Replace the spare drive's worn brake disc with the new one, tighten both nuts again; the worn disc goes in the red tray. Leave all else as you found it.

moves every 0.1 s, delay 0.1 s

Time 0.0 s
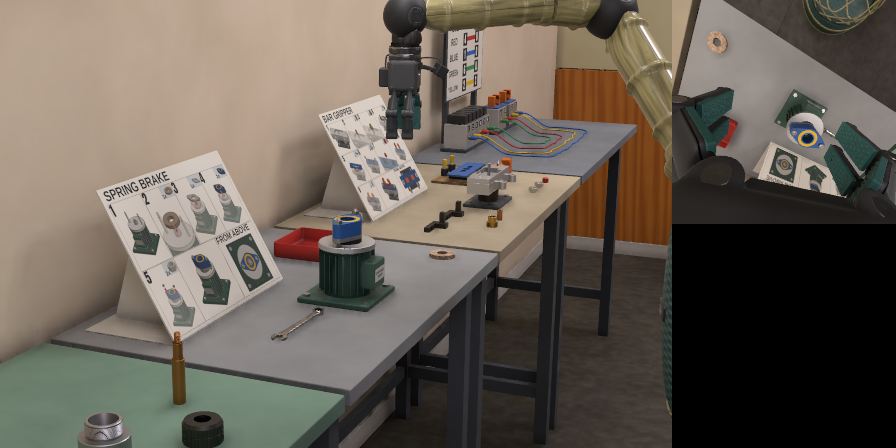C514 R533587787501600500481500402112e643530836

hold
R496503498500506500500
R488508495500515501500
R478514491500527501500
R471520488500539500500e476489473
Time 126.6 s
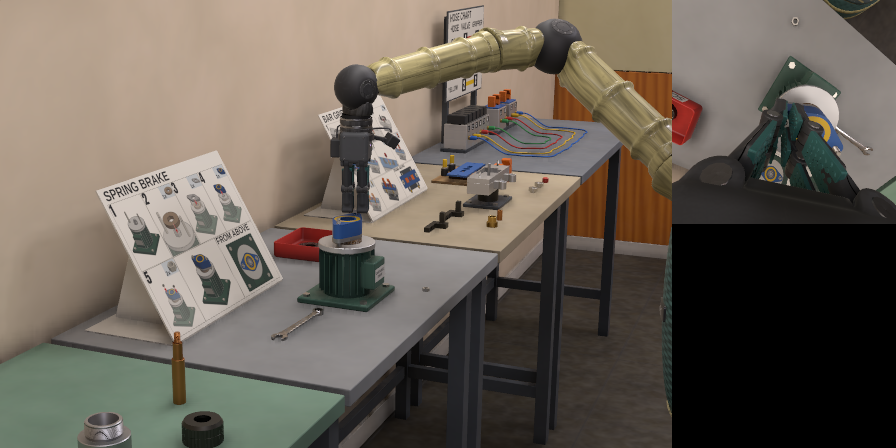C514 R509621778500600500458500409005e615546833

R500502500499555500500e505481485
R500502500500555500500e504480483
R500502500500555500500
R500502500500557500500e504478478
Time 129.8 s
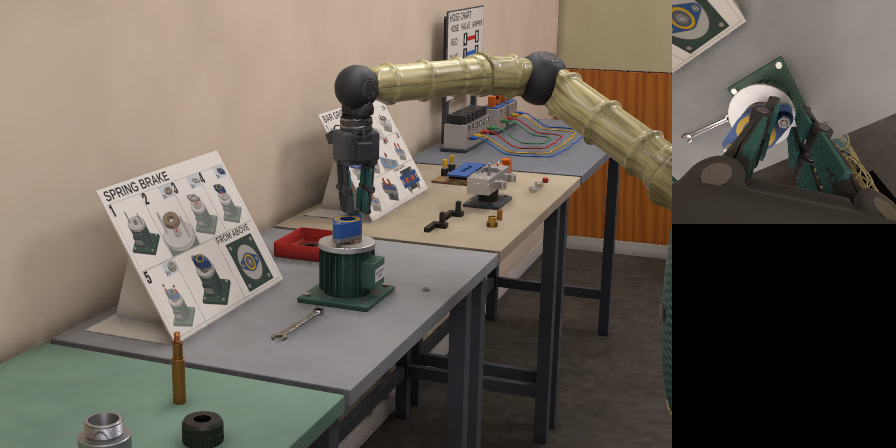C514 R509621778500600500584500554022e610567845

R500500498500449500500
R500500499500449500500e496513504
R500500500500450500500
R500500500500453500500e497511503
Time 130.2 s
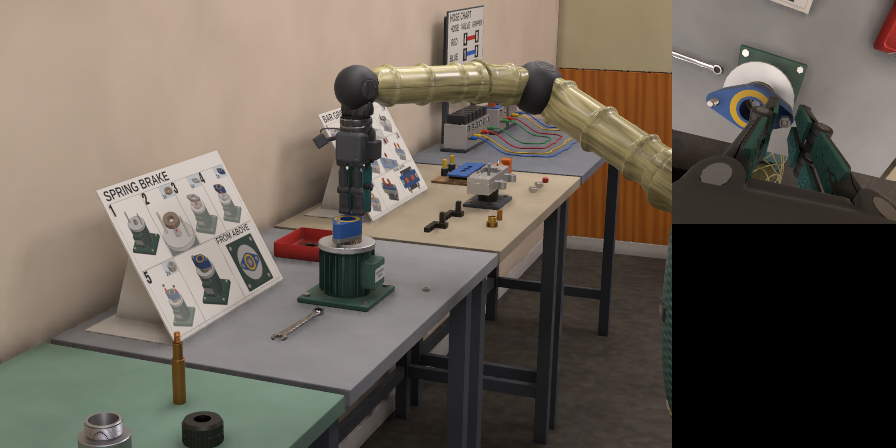C514 R509621778500600500523500597022e608572847

R500499500500458500500
R501500499501466500500
R500499499501476500500e498506501
R500499499500485500500
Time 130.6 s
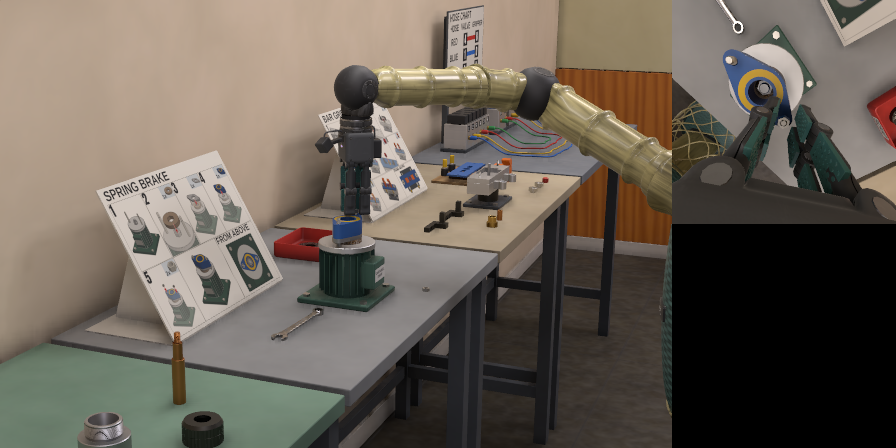C514 R509621778500600500469500595022e607575847

R500501500500491500500
R500500500500496500500
hold
hold
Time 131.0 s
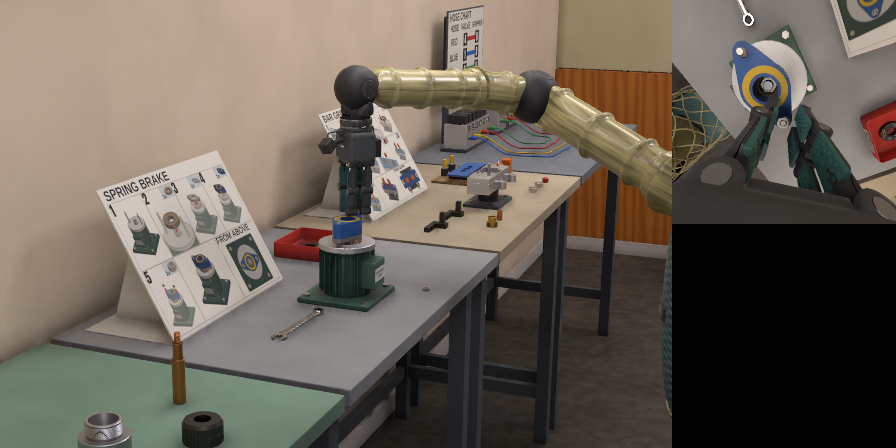C514 R509621778500600500463500593022e607576847

hold
R501500500500502500500
R502500499500504500478
hold
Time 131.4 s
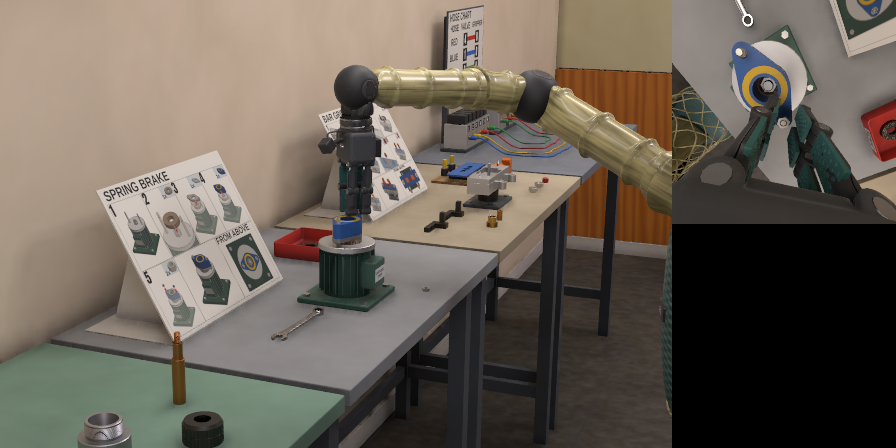C514 R509621778500600500467500594017e607576848

hold
hold
hold
hold
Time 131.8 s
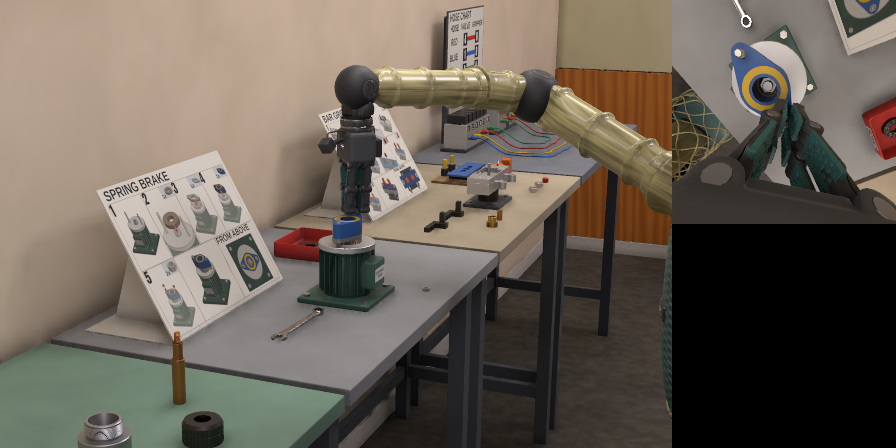C514 R509621778500600500467500594006e607576848

R501500499500503500500
R501500499500515500500
R501500500500529500500e501495499
R501500500500541500500
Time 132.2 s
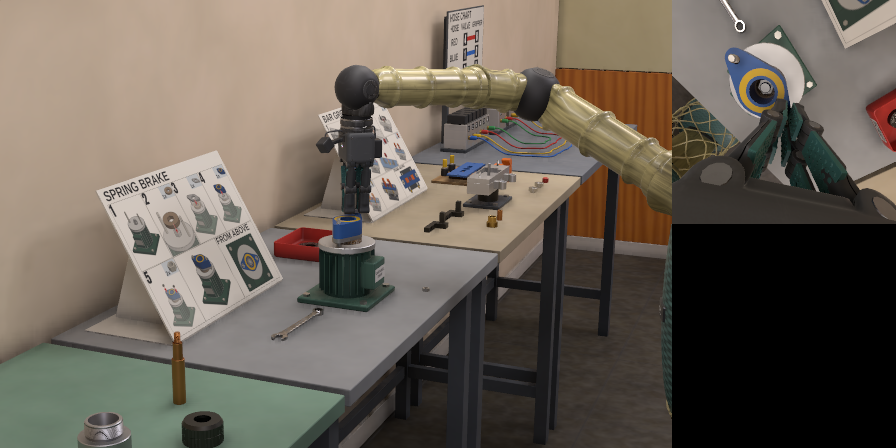C514 R509621778500600500497500600006e608574847

R501500500499549500500e503491498
R501500500499552500500
R501500500500553500500e503489496
R501500500500553499500
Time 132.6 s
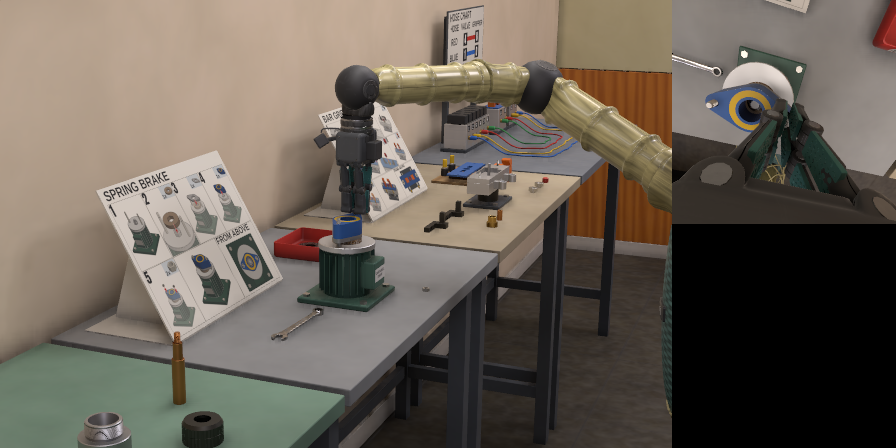C514 R509621778499600500560500580006e609570846

R501500500499553499500e503488496
R501500500500554500500
R501500500500554500500e503488495
R501500500499553500500
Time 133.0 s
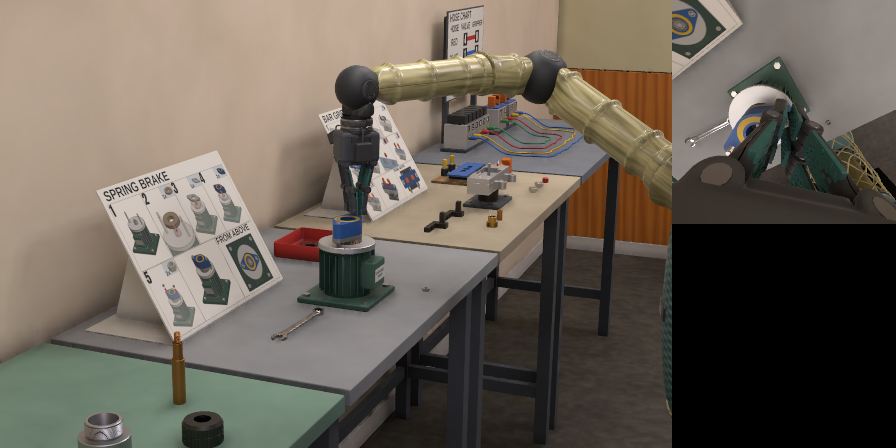C514 R509621778500600500599500512006e611564844

R501500500499553500500e504487495
R501500500500553500500
R501500500499553500500e504485493
R501500500499554500500e504486493
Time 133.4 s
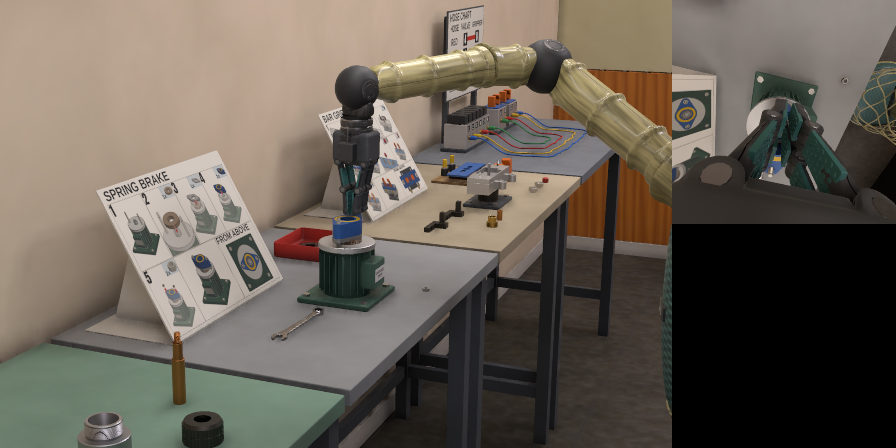C514 R509621778500600500578500438006e612558841

R501500500499553500500
R501500500499553500500e504484491
R501500500499553499500e503486491
R501500500499553499500
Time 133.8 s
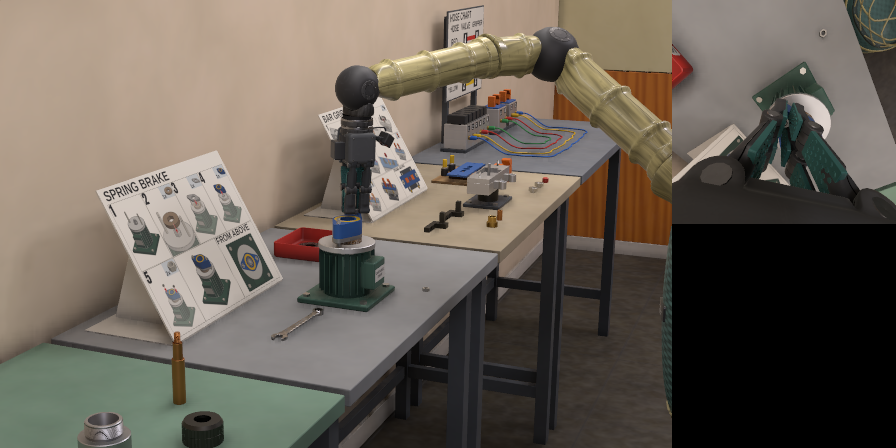C514 R509621778500600500500500400005e614551837

R501500500500553500500e504482488
R501500500500555500500
R501500500499555500500e504481485
R501500500500556500500
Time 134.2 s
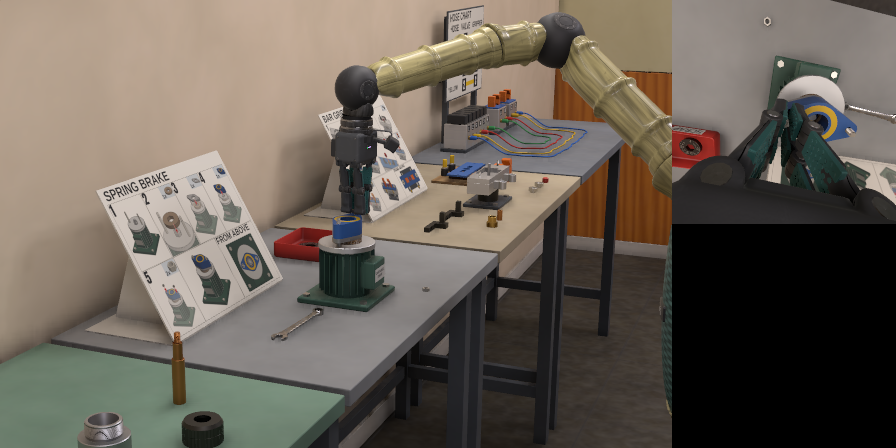C514 R509621778500600500434500425005e616542831

R501500500499556500500e504479482
R501500500499556500500e504480482
R501500500499552500500
R501500500499539500500e503485483
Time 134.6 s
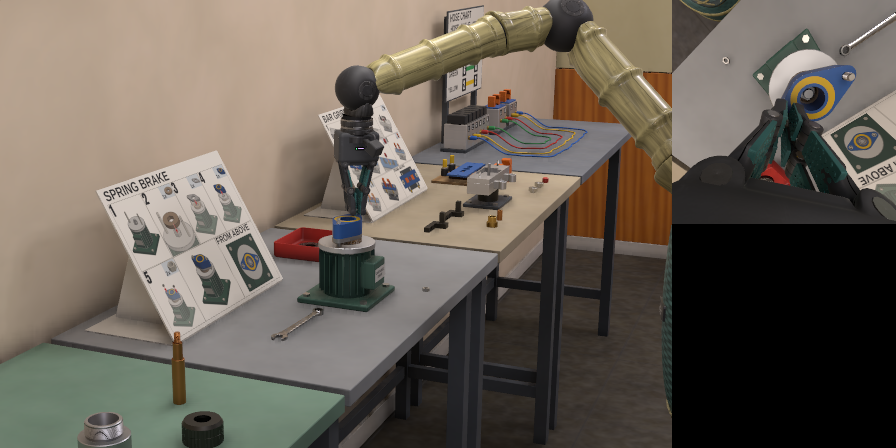C514 R509621778499600500400499504005e618533822

R501500500500525500516
R501500500500512500500
R501500500500504500500
hold
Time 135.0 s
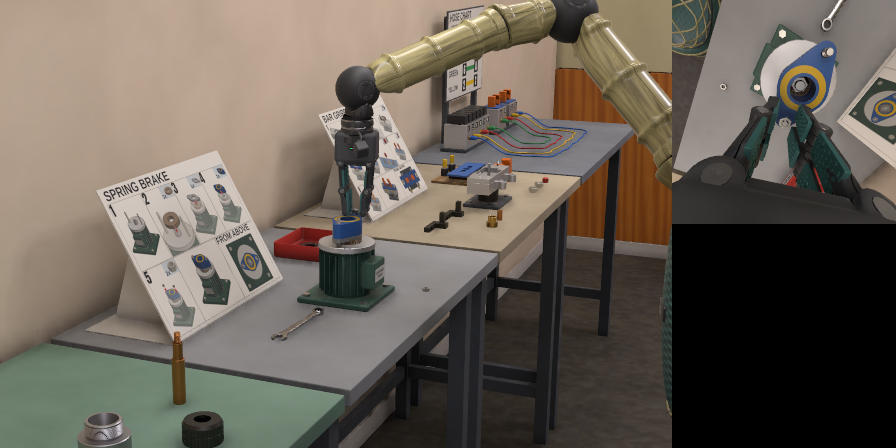C514 R510622778500600500402500520022e618530819

R499499500500497500500
R499499499500484500500e498509510
R500500499500469500500
R501501501500457500500e497518520
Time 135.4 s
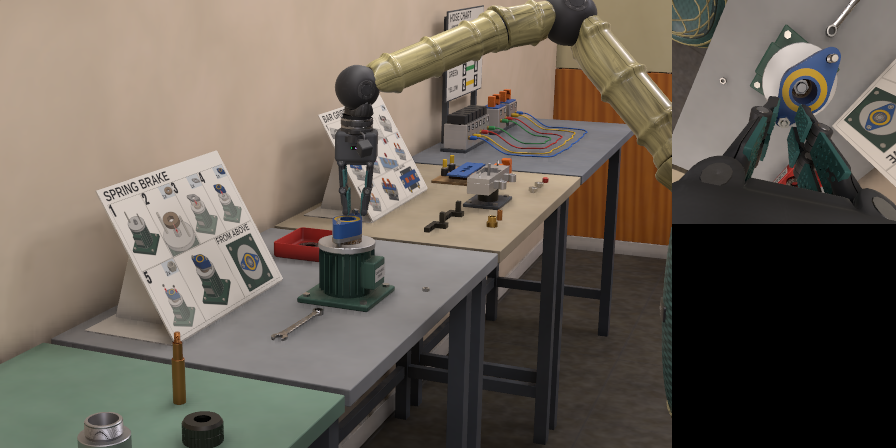C514 R509622778500600500401500487022e618533822

R500500500500448500500e496522522
R500500499501445500500e495523521
R500500500501445500500
R500500500500445500500e495521517
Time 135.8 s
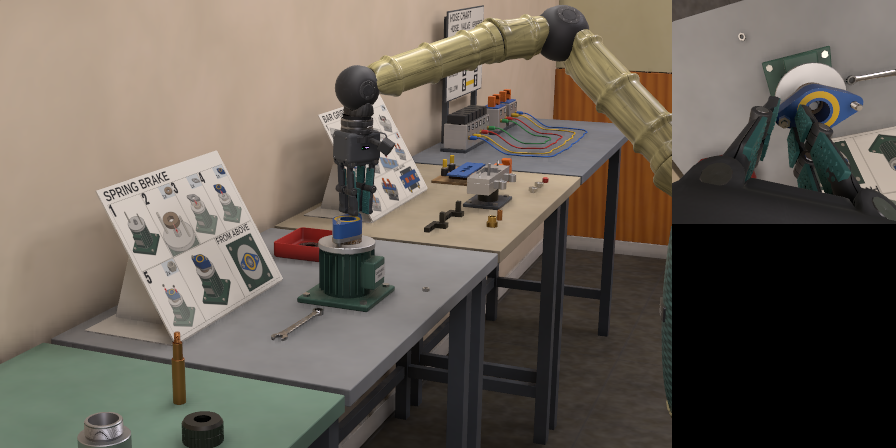C514 R509621778500600500443500418022e616542831

R500500499500446500500
R500501500501447500500e495520513
R500500499501447500500
R500500499500447500500e496518512
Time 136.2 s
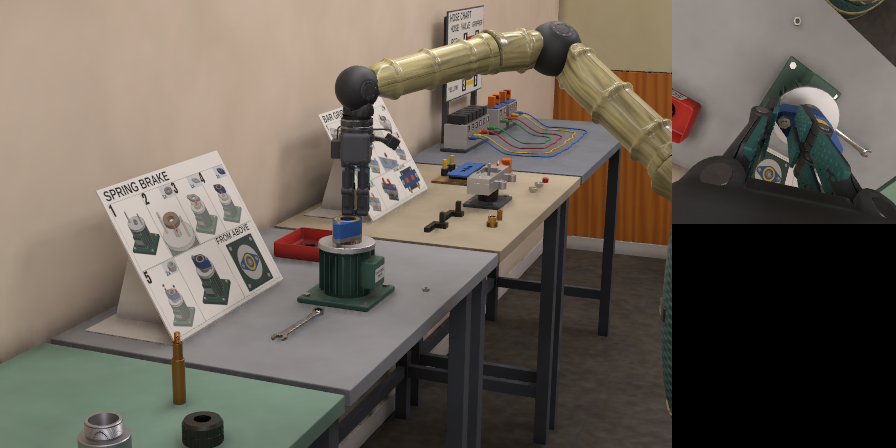C514 R509621778500600500520500402022e614551837

R500500499500447500500
R501501500500447500500e495518510
R500500500501447500500
R500500500501447500500e496516508
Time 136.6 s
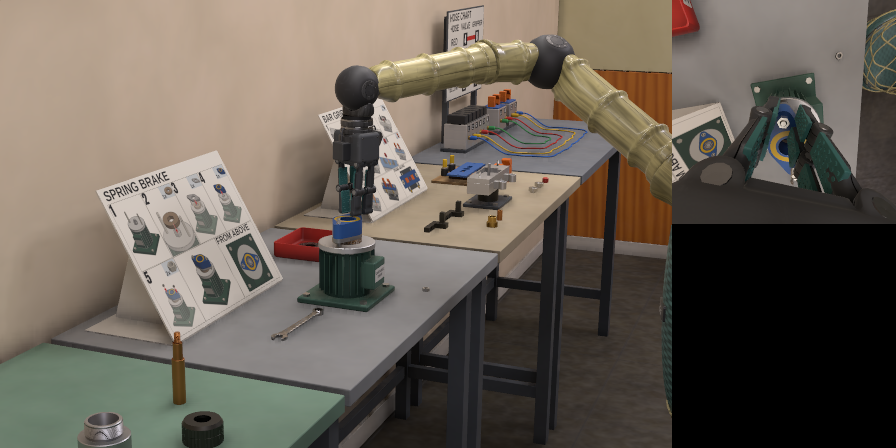C514 R509621778500600500579500438022e612558841

R500499498500447500500
R500500499500447500500e496516507
R500500500500447500500
R500500500500448500500e497514506
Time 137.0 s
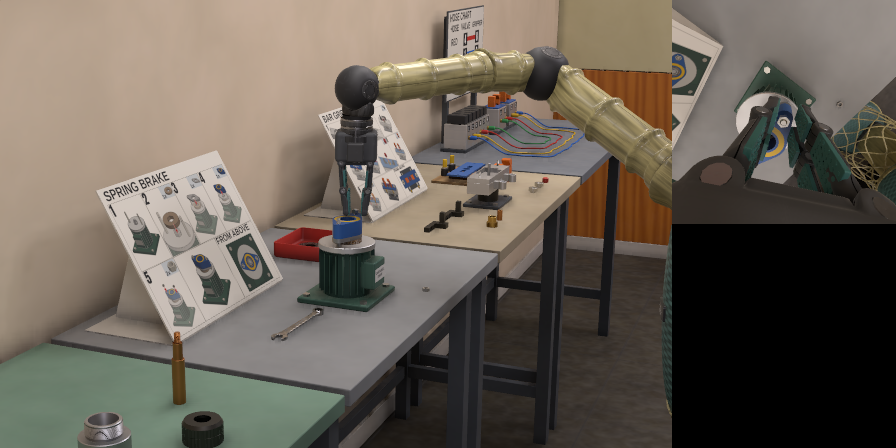C514 R509621778500600500599500514022e611565844

R500500499501448500500
R501500499501448500500e496513504
R500500499500449500500
R500500500500450500500e496513504
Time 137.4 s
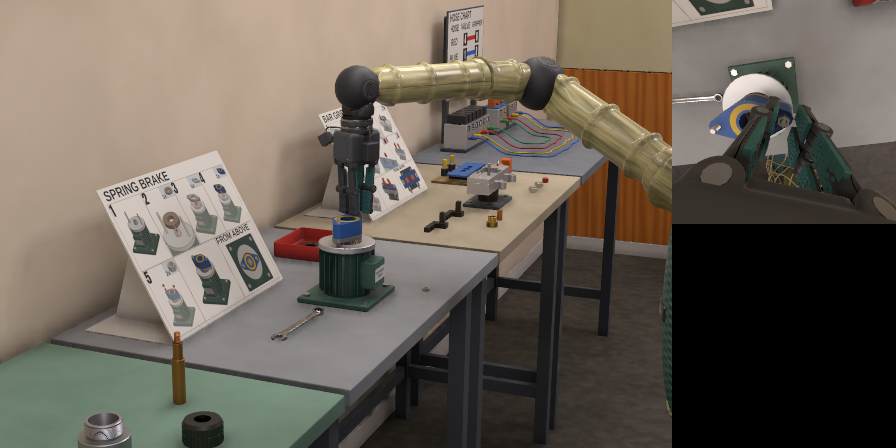C514 R509621778500600500560500580022e609570846

R500500500500450500500
R500500499500452500500e497511503
R500499499500457500500
R500500499500466500500
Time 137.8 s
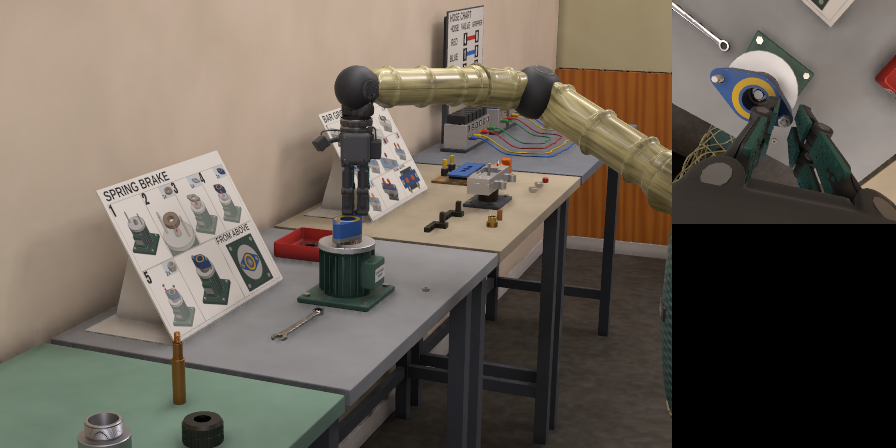C514 R509621778500600500487500599022e608575847

R500500499500475500500e498506502
R501500499500483500500
R500500500500491500500
R500499500500496500500
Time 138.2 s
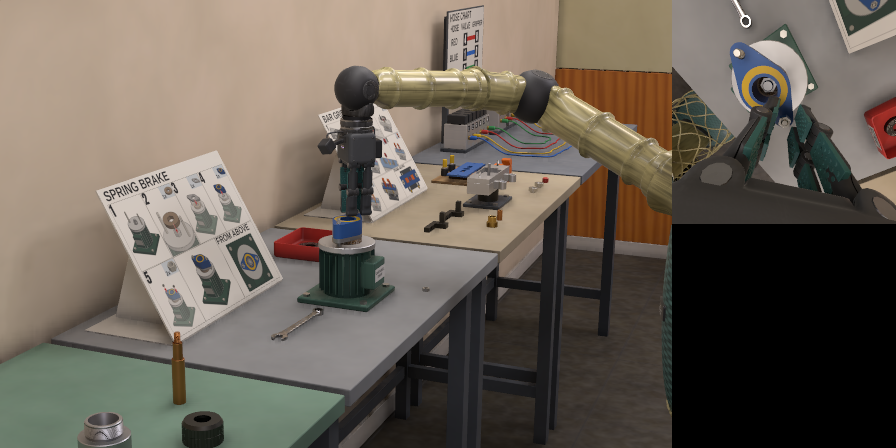C514 R509621778500600500465500594022e607576848

hold
hold
R500500499500500500478
hold
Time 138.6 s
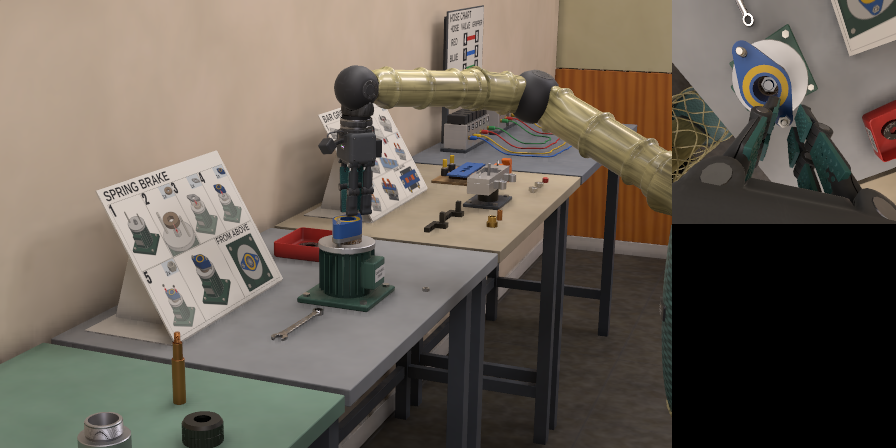C514 R509621778500600500465501594009e607576848

hold
hold
R501499499501504500500
R501499499501517500500
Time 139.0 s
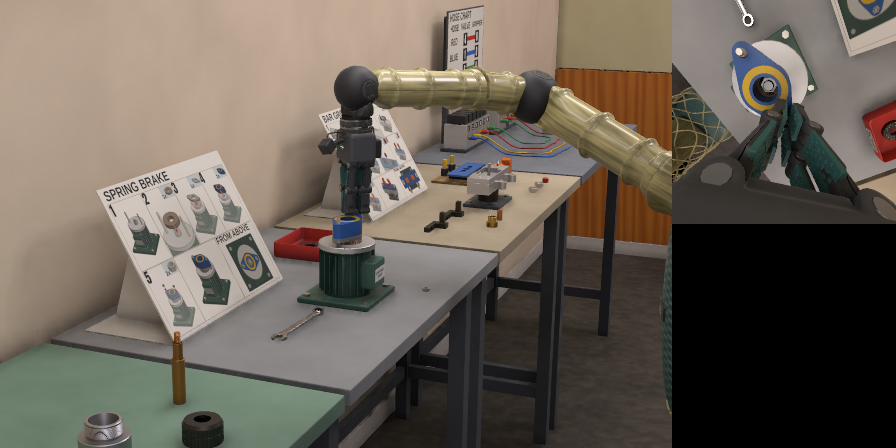C514 R509621778500600500467500594006e607576848

R501499499500530500500e502496499
R501499500500542500500
R501499500500550500500e503491498
R501499500500553500500
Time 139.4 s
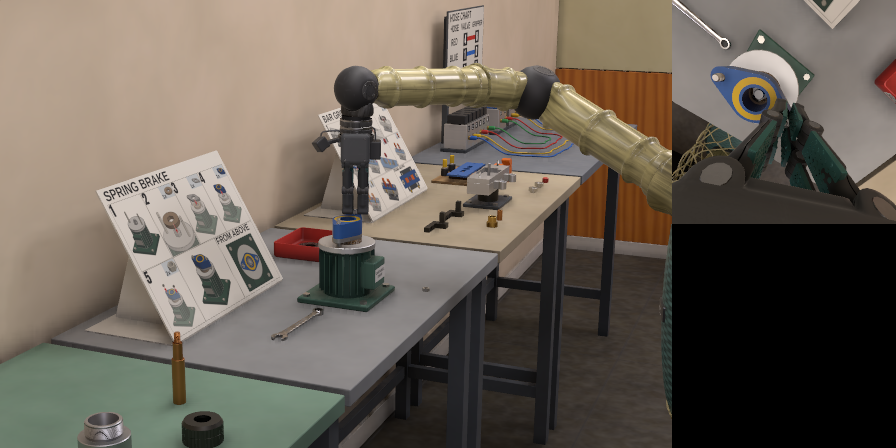C514 R509621778500600500535500594006e608573847

R501499500499553500500e504489497
R501499499500553500500
R501499500500553500500e504488496
R501499500500553500500
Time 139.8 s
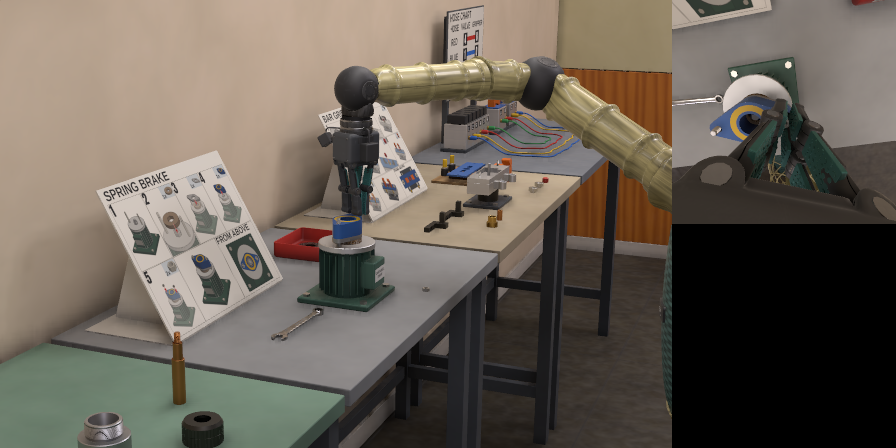C514 R509621778500600500591500540006e610567845

R501499500500553500500e503488496
R501500500500553500500
R501500500499554500500e504486494
R501500500499553500500
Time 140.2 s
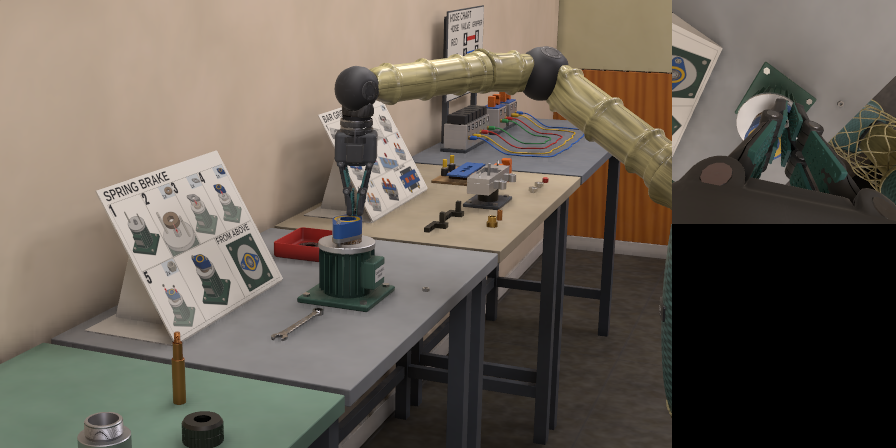C514 R509622778500600500596500472006e611561843

R501500500499553500500e504486494
R501500500500553500500
R501500500499553500500e504486493
R501500500499553500500
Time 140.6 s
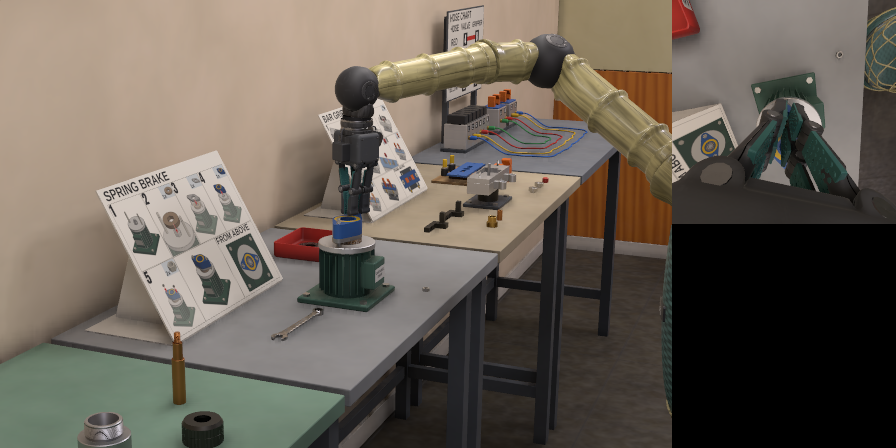C514 R509622778499600500546501411006e613555839

R501500500499553500500e504485491
R501500500499553500500
R501500500499554500500e504483489
R501500500499555499500
